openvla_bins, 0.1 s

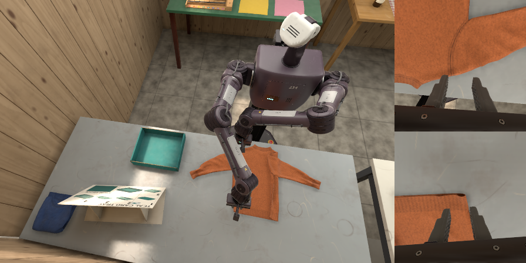R 202 380 1097, 8 55 83, -98 -10 16, 30. L 231 85 1220, 3 48 87, -99 -13 11, 38. Base. Camera 1231, -3 -47 -88

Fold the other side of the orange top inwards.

128 132 135 128 128 128 70 128 132 138 128 128 128 87 128 128 128
